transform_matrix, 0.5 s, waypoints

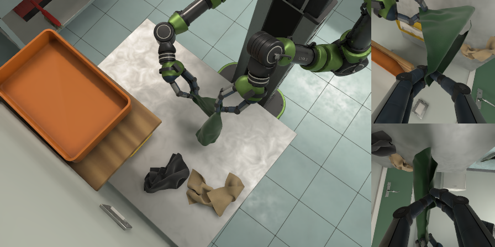R 383 -66 1026, 4 88 -47, -99 -4 -17, 0, tips 0 -6 145, 12 2 147, -12 5 147. L 409 69 1188, 63 -33 -70, -2 89 -45, 0, tips 0 3 145, 12 -4 146, -12 -4 148. Base. Camera 729 210 2141, -21 -19 -96, -66 75 0
right matrix: 0.167 -0.985 0.040 0.383 -0.465 -0.043 0.884 -0.066 -0.869 -0.167 -0.466 1.026; gripper: 0.000; thumb: 0.000 -0.006 0.145; index: 0.012 0.002 0.147; middle: -0.012 0.005 0.147
left matrix: -0.773 -0.021 0.634 0.409 -0.297 0.895 -0.333 0.069 -0.560 -0.446 -0.698 1.188; gripper: 0.000; thumb: 0.000 0.003 0.145; index: 0.012 -0.004 0.146; middle: -0.012 -0.004 0.148
base: 0.000 0.000 0.000

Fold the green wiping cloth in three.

right matrix: 0.258 -0.964 0.066 0.382 -0.614 -0.111 0.782 -0.091 -0.746 -0.243 -0.620 1.047; gripper: 0.001; thumb: 0.000 0.019 0.130; index: 0.012 -0.018 0.135; middle: -0.012 -0.016 0.135
left matrix: -0.693 -0.191 0.695 0.402 -0.554 0.758 -0.344 0.078 -0.461 -0.623 -0.631 1.176; thumb: 0.000 -0.023 0.129; index: 0.012 0.016 0.135; middle: -0.012 0.018 0.135
